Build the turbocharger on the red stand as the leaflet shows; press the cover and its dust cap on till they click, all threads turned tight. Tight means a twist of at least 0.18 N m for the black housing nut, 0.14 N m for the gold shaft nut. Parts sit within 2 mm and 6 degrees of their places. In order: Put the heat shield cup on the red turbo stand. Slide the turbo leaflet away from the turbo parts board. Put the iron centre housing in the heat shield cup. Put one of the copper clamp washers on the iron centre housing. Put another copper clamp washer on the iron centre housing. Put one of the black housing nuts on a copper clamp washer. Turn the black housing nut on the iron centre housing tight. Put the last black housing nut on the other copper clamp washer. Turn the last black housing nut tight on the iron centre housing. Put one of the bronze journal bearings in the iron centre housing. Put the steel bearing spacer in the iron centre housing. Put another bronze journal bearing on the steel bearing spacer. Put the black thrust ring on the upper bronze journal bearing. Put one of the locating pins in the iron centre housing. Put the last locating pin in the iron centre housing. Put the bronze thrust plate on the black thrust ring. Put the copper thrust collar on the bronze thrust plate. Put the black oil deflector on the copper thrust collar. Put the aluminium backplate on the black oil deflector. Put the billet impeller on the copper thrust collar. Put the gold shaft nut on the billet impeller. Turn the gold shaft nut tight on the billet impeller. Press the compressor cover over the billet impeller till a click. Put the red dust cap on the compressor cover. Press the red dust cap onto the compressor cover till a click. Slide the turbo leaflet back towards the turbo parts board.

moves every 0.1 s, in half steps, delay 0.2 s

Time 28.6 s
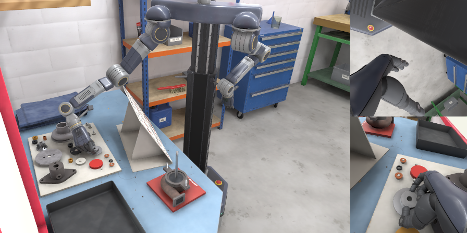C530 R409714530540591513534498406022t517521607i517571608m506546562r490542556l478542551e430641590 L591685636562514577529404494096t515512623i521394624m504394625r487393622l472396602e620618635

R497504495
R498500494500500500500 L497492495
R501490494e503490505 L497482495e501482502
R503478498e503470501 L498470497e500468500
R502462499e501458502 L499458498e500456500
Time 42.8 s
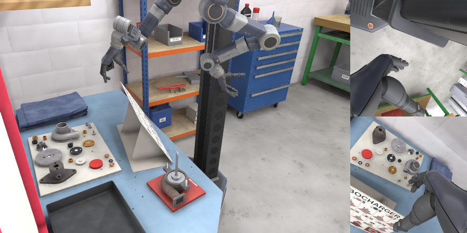C530 R433632571527596511411529465096t515490624i522605624m506598625r490540566l478539559e450610645 L590650602599514505514404474096t515512623i521394624m504394625r487393622l472396602e609583580

hold
hold
hold
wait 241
R508516501503500492500t500511501i500491501m500493500
R516532500504500486500t500518501i500485501m500487500
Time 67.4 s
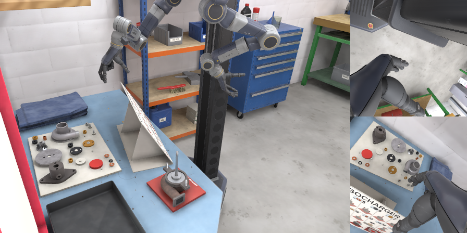C530 R433632571527596511411529465096t515488623i524606624m506606625r490540566l478539559e450610645 L590650602599514505514404474096t515512623i521394624m504394625r487393622l472396602e609583580

R518538500504502482500i500486500m500487500
R516538500506502483500t500514500i500489500m500487500
R518538500506500483500t500514500i500488500m500488500
R518538500506500485500t500513500i500487500m500488500
R516532502503500490500t500512500i500488500m500488500
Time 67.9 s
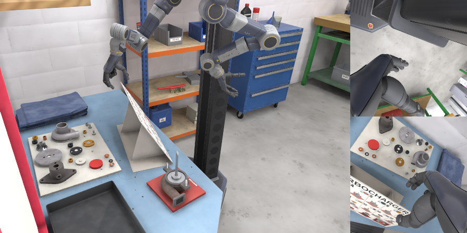C530 R437643571541590516416544468061t515510624i524585625m506587625r490540566l478539559e452612644 L590650602599514505514404474096t515512623i521394624m504394625r487393622l472396602e609583580

R513526506t500510500i500488500m500488500
R515524506t500508500i500489500m500488500
R515522506t500503500i500495500m500494500
R513524508t500501500i500497500m500495500
R513524508t500502500m500497500
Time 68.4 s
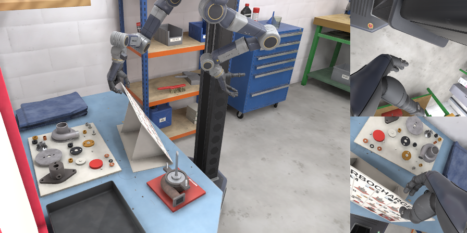C530 R442650572545588517418548469029t515525624i524568625m506569625r490540566l478539559e456614646 L590650602599514505514404474096t515512623i521394624m504394625r487393622l472396602e609583580

R513524506t500502500i500498500m500499500
R511520506t501513497i499492498m500494498r500500498l501500499
R507512505t500502500i500498500m500499500r499500500l501500500
R504502503t500510498i499495499m500494499r500500498l500500499
Rt499495502i500504501m500502501r500500501l500500501
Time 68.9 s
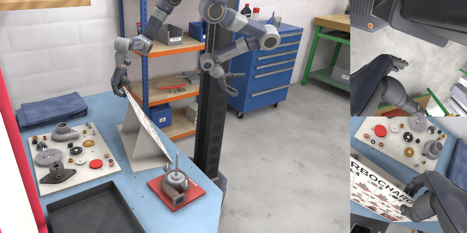C530 R444656573545588517418548469016t516533623i523562624m506564624r490540565l479539559e459617648 L590650602599514505514404474096t515512623i521394624m504394625r487393622l472396602e609583580

hold
Rt499498501i501498501m500498501
Rt500504500
Rt500506500i500495500m500495500
Ri500494500m500495500
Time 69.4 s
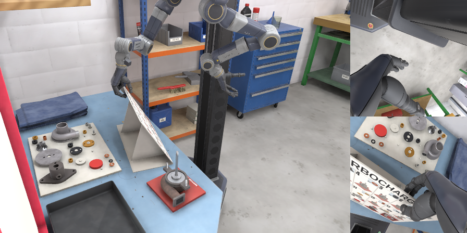C530 R444656573545588517418548469016t515531624i524562626m506562625r490540566l479539560e459617648 L590650602599514505514404474096t515512623i521394624m504394625r487393622l472396602e609583580

Rt500504500i500494500m500495500
Rt500504500i500494500m500495500
Rt500504500i500493500m500495500
Rt500504500i499499499m500495500
Rt500505500i499500499m500495500
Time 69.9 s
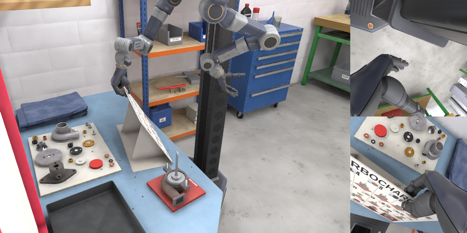C530 R444656573545588517418548469002t515538624i524555626m506555625r490540566l479539560e459617648 L590650602599514505514404474096t515512623i521394624m504394625r487393622l472396602e609583580

Rt501508497i498493497m500497498
Rt502522490i497486495m499491494r500500498l500501498
Rt504534482i495480492m498485490r500500497l501500497
Rt505536479i495479490m498483489l501500497
Ri494479490r500500497l501501497
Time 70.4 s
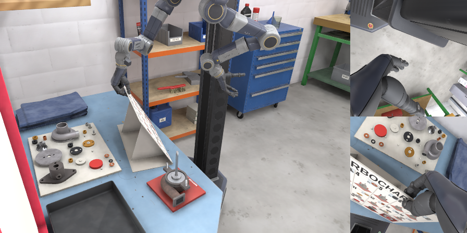C530 R444656573545588517418548469000t515540624i524552626m507553625r490540564l479539558e459617648 L590650602599514505514404474096t515512623i521394624m504394625r487393622l472396602e609583580

R496498512m497484490r500500497l501500498
R491498525500498500500l500500498
R485498536r500500497l500500498
R482498542500496500500
R479498548500494500500t505535480r500501497l500501498e504508533
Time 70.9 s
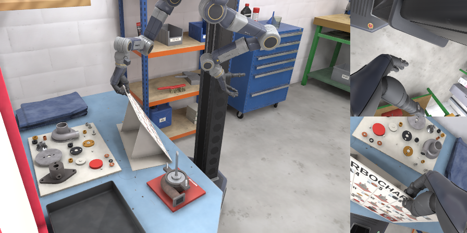C530 R442656577545588517418548468000t515541624i524552626m507552625r490540560l479540554e460618651 L590650601599514505514404474096t515512623i521394624m504394625r487393622l472396602e609583580

R479498550500494500500
R477498549500494500500
R479498550i494478489r499501499l500501499
R479498550502496500500
R479500550502494500500
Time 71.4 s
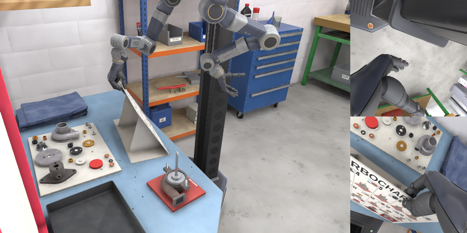C530 R436656591544588519420548464000t515541624i524552626m507552625r490541557l479541552e463621660 L589650602599514505514404474096t515512623i521394624m504394625r487393622l472396602e609583580

R477500549500494500500r500501499l500501499
R477498549500494500500
R480498546
R485498536500496498500
R493498521
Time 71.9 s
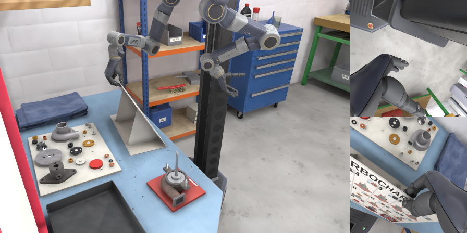C530 R430656604543588521421548461000t515540624i524552626m507552625r490542556l478542551e468623666 L590650602599514505514404474096t515512623i521394624m504394625r487393622l472396602e609583580

hold
hold
hold
hold
Rm498485491r500501499
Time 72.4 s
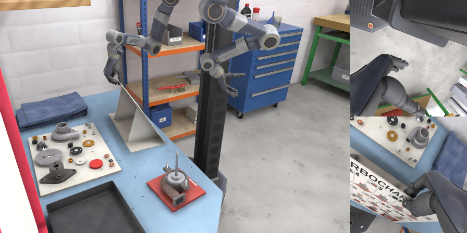C530 R429656607543587521422548460000t515540624i524552626m507552625r490542556l478542551e468624667 L589650602599514505514404474096t515512623i521394624m504394625r487393622l472396602e609583580

hold
R500498498
hold
R502498500
hold
R499498506
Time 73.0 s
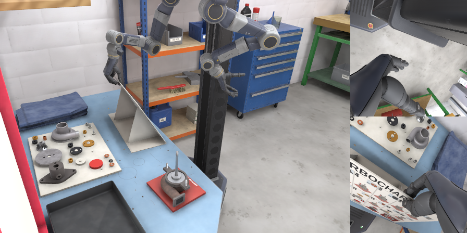C530 R429656606543587522422549460000t515540624i524552626m507552625r490543556l478542551e468623667 L589650602599514505514404474096t515512623i521394624m504394625r487393622l472396602e609583580

R489500525
R477498547500498500500
R469498562500496500500e509502523
R464498570500496500500e509500525
R464498572500496500500i493477488e509500521
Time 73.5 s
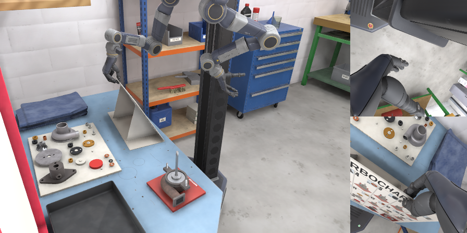C530 R424656615543587522423548459000t515540624i524552626m507552625r490543556l478542551e470624670 L590650602599514505514404474096t515512623i521394624m504394625r487393622l472396602e609583580

R464498572502496500500
R464498572502494500500
R464498572
R464498572500496500500
R464498572500496500500
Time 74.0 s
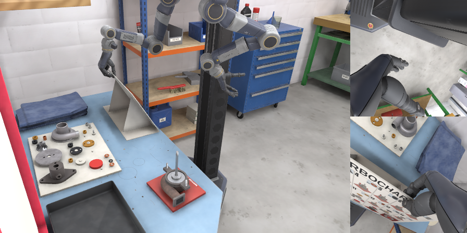C530 R414656635542587524424548456000t516540624i525552626m507552625r490543556l478542551e472624675 L589650602599514505514404474096t515512623i521394624m504394625r487393622l472396602e609583580

R464500572
R464500570
R464498570502498500500
R462498572e480488528
R462500572e480484530
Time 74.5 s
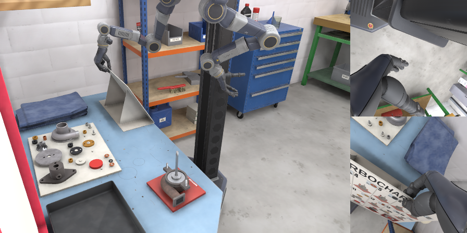C530 R403656655542587525425549455000t516540624i525552626m507552625r490543556l478542551e469622680 L590650602599514505514404474096t515512623i521394624m504394625r487393622l472396602e609583580

R462500570
R464498570m498486492
R464498572
R462500572
R462500570
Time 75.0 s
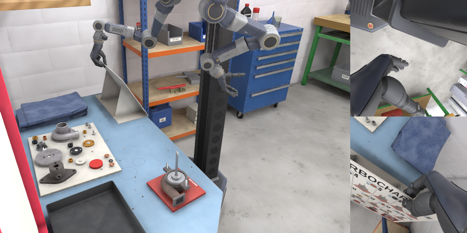C530 R393656675542587525425549455000t515540624i525552626m506552625r490543556l478542551e462617687 L590650602599513505514404474096t515512623i521394624m504394625r487393622l472396602e609583580

R465500568
R467500566
R470500559
R478500543
R489500523
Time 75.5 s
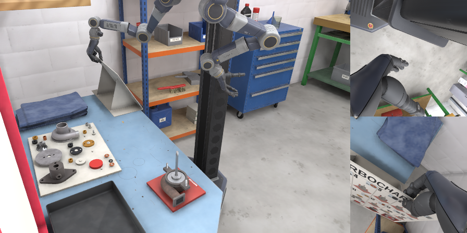C530 R383656693542587525425549455000t515540624i524551626m506552625r490543556l478542551e454610693 L590650602599514505514404474096t515512623i521394624m504394625r487393622l472396602e609583580

R497500508
hold
Rt506535481i493477488
hold
R503502494
R503502490502500502500
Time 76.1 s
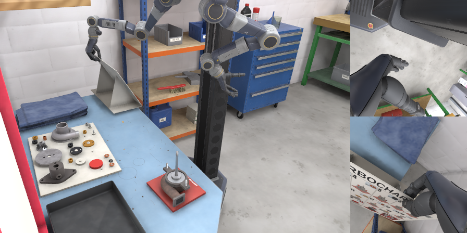C530 R381656697542587525425549455000t515540624i524551626m506552625r490543556l478542551e453608694 L590650602599514505514404474096t515512623i521394624m504394625r487393622l472396602e609583580

R503502490504500503500
R503502490504500503500
hold
hold
hold
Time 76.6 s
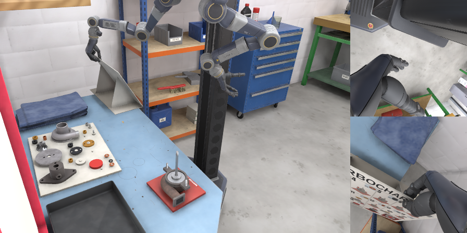C530 R381656695540588527424548456000t514540624i523550625m506552625r490543556l478542551e454609693 L589650602599514505514404474096t515512623i521394624m504394625r487393622l472396602e609583580

R503500494t503519492i497488495m500493497
Rt501500500i500499500m500499500
Rt500499500i500501500m500501500
Rt500498500i500503500m500503500
Rt500498500i501507501m500504500
Rt501494499i501512500m500508500r500499502l500499501
Rt501484499i501522498m500516500r500498506l501498505
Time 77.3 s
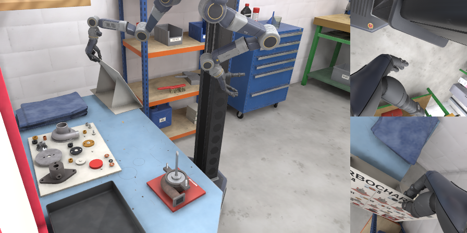C530 R381657694540588527425548456002t514535625i523550626m506554625r490543556l478542551e454610693 L589650602599513505514404474096t515512623i521394624m504394625r487393622l472396602e609583580

Rt501483500i500521498m500517500r500499504l500498503
Rt500489500i500514499r500497504l501498506
Rr500499505
Rl501499504
hold
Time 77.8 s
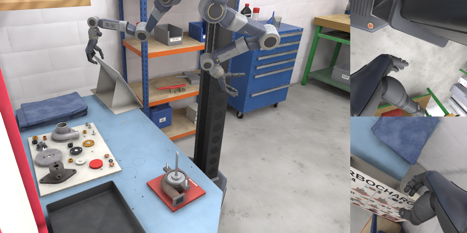C530 R381657695540588527425548456040t515519624i524574625m506573625r490540561l478539556e454610693 L589650602599513505514404474096t515512623i521394624m504394625r487393622l472396602e609583580

Rr500500502l500500501
hold
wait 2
R499490496
R491474493
R482460485
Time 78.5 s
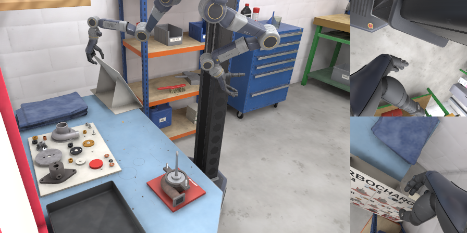C530 R381656695540588527425548456040t515519624i524574625m506574625r490540566l479539559e454609693 L589650602599513505514404474096t515512623i521394624m504394625r487393622l472396602e609583580

R476456481
R473456478e467472504
R472458480
R480468485
R491484491
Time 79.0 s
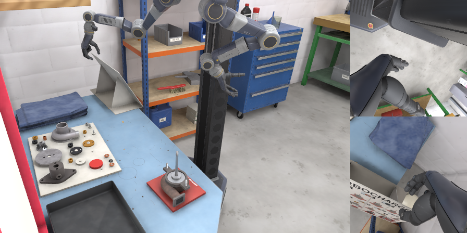C530 R374646690540588527424548456040t515519624i524574625m506574625r490540566l479539559e446603693 L589650602599514505514404474096t515512623i521394624m504394625r487393622l472396602e609584580

hold
hold
hold
R500498498
R493500491501504504500
R479500479501510510500e498496502
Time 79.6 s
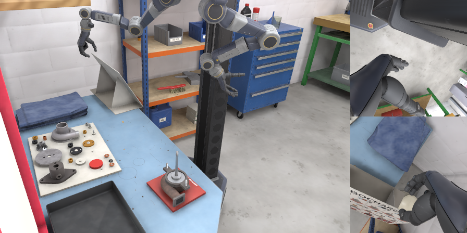C530 R372643689540588527424548456040t515519624i524574625m506574625r490540566l479539559e444601693 L589650602599513505514404474096t515512623i521394624m504394625r487393622l472396602e609584580

R465502463498516516500e493490505
R455502447497522520500e492488503
R447502432493526525500e490486501
R440502421486530528500e488484500
R441504411482532530500e486484500
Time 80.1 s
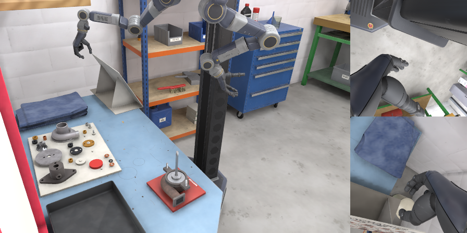C530 R362644679532593520413537467040t515519624i524574625m506574625r490540566l479539559e442599693 L589650602599513505514404474096t515512623i521394624m504394625r487393622l472396602e609583580

R446502406476532529500e486484502
R454500407470530526500e486484500
R463500412469528522500e488482500
R470498421469524518500e488482500
R481496433470518514500e490486499
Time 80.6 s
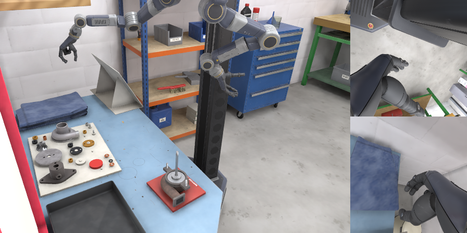C530 R346646653510599493401509490040t515519624i524574625m506574625r490540566l479539559e438593693 L589650602599513505514404474096t515512623i521394624m504394625r487393622l472396602e609583580

R489496448474514511500e494490499
R493496465483510508500e496494499
R498498484492506503500e498498500
R503498494
hold
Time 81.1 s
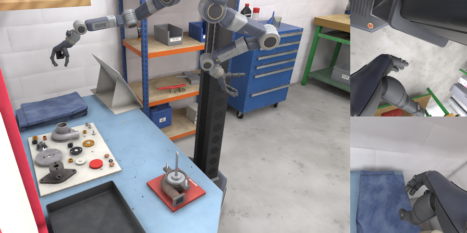C530 R341645638497596471400498504040t515519624i524574625m506574625r490540566l479539559e436591692 L589650602599513505514404474096t515512623i521394624m504394625r487393622l472396602e609583580

hold
R502498500
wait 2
Rt500496501i499506502m499494497
Rt500485502i496517502m499482485
Rt500475500i494524500m499472466
Rt500474498i493522497m500476460
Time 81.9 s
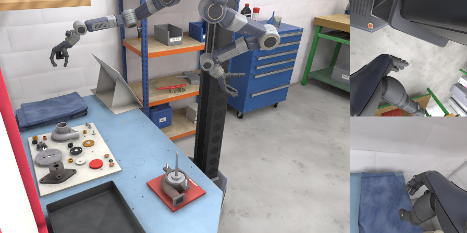C530 R341645638497596471400499504043t515517625i523578626m506570623r490540566l479539559e436591692 L589650602599513505514404474096t515512623i521394624m504394625r487393622l472396602e609583580

Ri495515496m501489467
Rm501497485
Ri499503499m501499494
Rm500500497
hold
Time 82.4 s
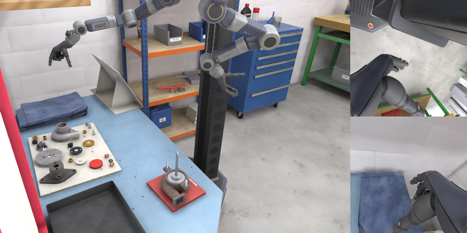C530 R341645638497596471400499504071t515488623i515605623m506543577r490540566l479539559e436591692 L589650602599513505514404474096t515512623i521394624m504394625r487393622l472396602e609583580

hold
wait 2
B501502501
B503509507
B506520515
B509531523
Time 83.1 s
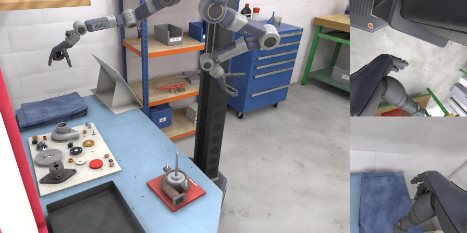C530 R341645635498596470400499503072t515488623i515605623m506543575r490540566l479539559e435591690 L590650602599513506515404475096t515512623i521394624m504394625r487393622l472396602e610583579

B511541530
B513549536
B515555541
B516559544
B516561545
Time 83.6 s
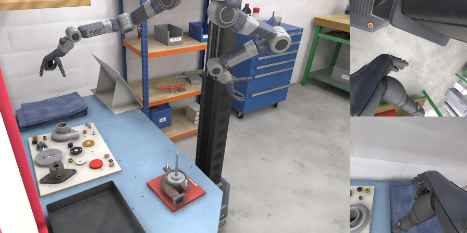C530 R347645586501596471400499491072t515488623i515605623m506543575r490540566l479539559e434591653 L598650583597513518518404476096t515512623i521394624m504394625r487393622l472396602e620583564

B516562546
B516560545
B515557542
B514551538
B512544533
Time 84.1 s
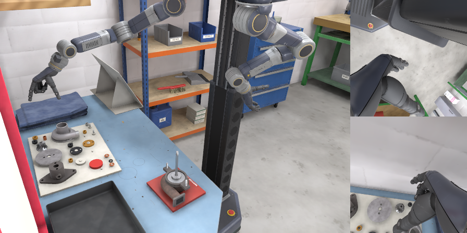C530 R365645520506596472403499474072t515488623i515605623m506543575r490540566l479539559e439591602 L613650561593513535521404480096t515512623i521394624m504394625r487393622l472396602e638583546

B510534526
B507524519
B504514511
hold
hold
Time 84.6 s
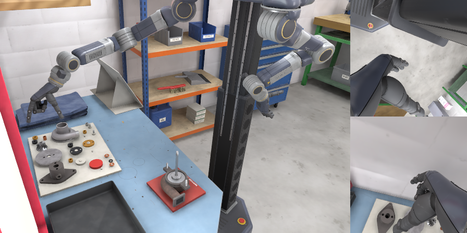C530 R379645487509596473406498465072t515488623i515605623m506543575r490540566l479539559e445591575 L622650550589514543523405482096t515512623i521394624m504394625r487393622l472396602e649583538

hold
hold
hold
hold
hold
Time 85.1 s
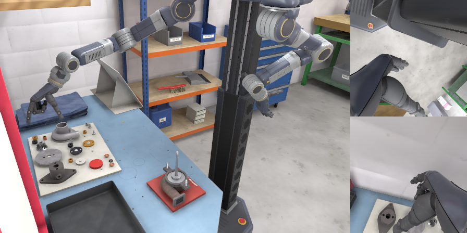C530 R378645488509596472406499465072t515488623i515605623m506543575r490540566l479539559e445591575 L621650551589513543523404482096t515512623i521394624m504394625r487393622l472396602e648583538

hold
hold
hold
hold
hold
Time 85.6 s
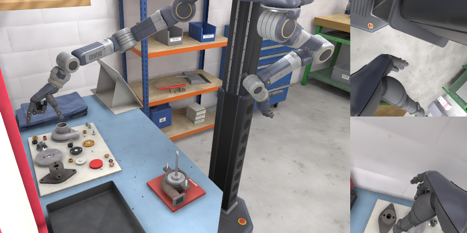C530 R378645488509596472406499465072t515488623i515605623m506543575r490540566l479539559e445591575 L621650551589514543523404482096t515512623i521394624m504394625r487393622l472396602e648583538

hold
hold
R502502501 L502506501
R502512501e500516500 L502516501e500516500
R504526500e499530502 L502528501e500530500
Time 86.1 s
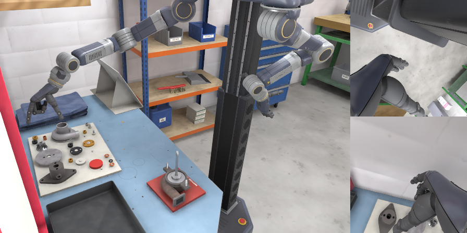C530 R378645488509596472406499465072t515488623i515605623m506543575r490540566l479539559e445591575 L622651551589513543523404482096t515512623i521394624m504394625r487393622l472396602e648584538

R504538500e500540500 L503538499e500538500
R502546501e502542497 L503548499e498544499
R502546501e502542497 L502550501e498544499
R502540501e501540498 L502544501e500540500
R502532501e500538500 L503536502e502536501
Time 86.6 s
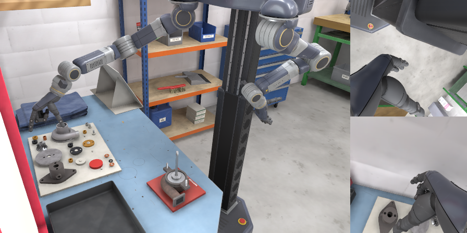C530 R378657488509596472406499465072t515488623i515605623m506543575r490540566l479539559e445601575 L621662551589513543523404482096t515512623i521394624m504394625r487393622l472396602e648594538

R503532499e499538502 L503536502e502536501
R502538501e500540500 L502540501e500540500
R502538501e500540500 L502538501e500540500
R503536499e500540500 L503538499e500540500
R503536499e499540502 L503540499e500540500
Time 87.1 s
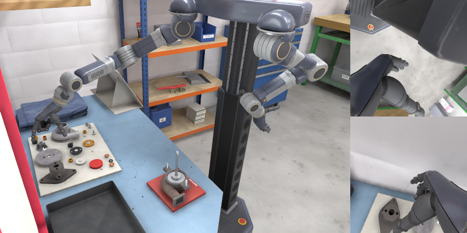C530 R378668488509596472406499465072t515488623i515605623m506543575r490540566l479539559e445612574 L621673551589513543523404482096t515512623i521394624m504394625r487393622l472396602e648605538

R503540502e500542500 L502544501e500542500
R503538502e500540500 L502542501e500540500
R502532501e499536502 L502536501e502536501
R502522501e496534502 L502524501e504530500
R502510501 L503510502
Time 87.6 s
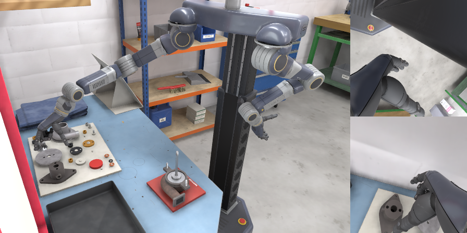C530 R378679488509596472406499465072t515488623i515605623m506543575r490540566l479539559e445623575 L621684551589513543523404482096t515512623i521394624m504394625r487393622l472396602e648617538

hold
hold
L503504499
hold
hold
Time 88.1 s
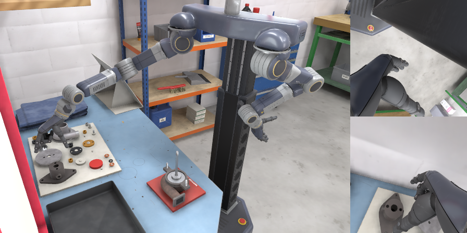C530 R378680488509596472406499465072t515488623i515605623m506543575r490540566l479539559e445626575 L622685551589513543523404482096t515512623i521394624m504394625r487393622l472396602e648618538

hold
hold
hold
L502500501
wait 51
R506512501496514500500t501501500i500496501
R510526503491530499500t501509501i500488502
R512530503490534501500t500515501
R512528503490534501500t500508501i500492501
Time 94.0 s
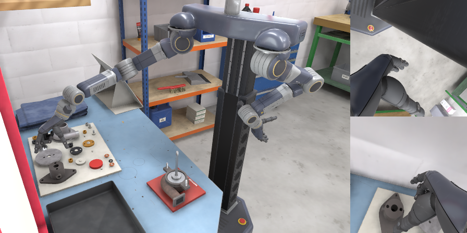C530 R379682488507595470404498473069t515489623i515603624m506543575r490540566l479539559e447629575 L621685551589513543523404482096t515512623i521394624m504394625r487393622l472396602e648618538

R512528503489534498500t500506500i500495500
R511528502489534498500t500505501i500495501m500500499
R511530502490534501500t500516501i500485501m500500497r500501498l500500498e519524488
R511528502490532501500t500505500i500495500m500500499r500501500l501500500
R508516502494520499500t500512499i500489499m500500498r500501498l500501499
